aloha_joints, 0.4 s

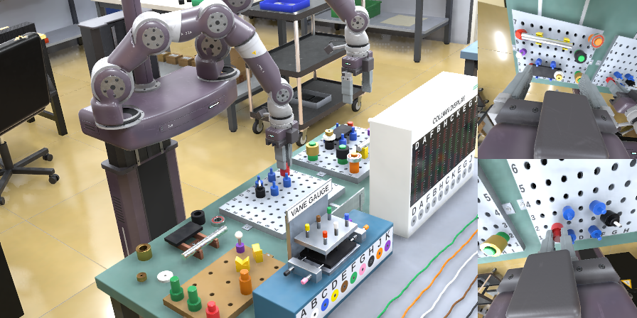R joints -54 48 25 80 0 28 54, 319 165 73, 0 0 -100, 0 -100 0, 16. L joints 34 32 9 99 0 39 -34, 404 423 216, 0 0 -100, 0 -100 0, 94. Torso joints 827. Base. Camera 1320 -1019 892, -63 63 -46, 74 67 -10
[0.597, 0.567, 0.162, 1.735, -0.001, 0.678, -0.597, 1.00, -0.942, 0.839, 0.430, 1.390, -0.005, 0.483, 0.948, 0.17, 0.827, 0.000, 0.000, 0.000]

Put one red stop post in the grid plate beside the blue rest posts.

[0.598, 0.568, 0.162, 1.734, 0.000, 0.678, -0.597, 1.00, -0.943, 0.849, 0.430, 1.383, -0.006, 0.479, 0.949, 0.00, 0.827, 0.000, 0.000, 0.000]
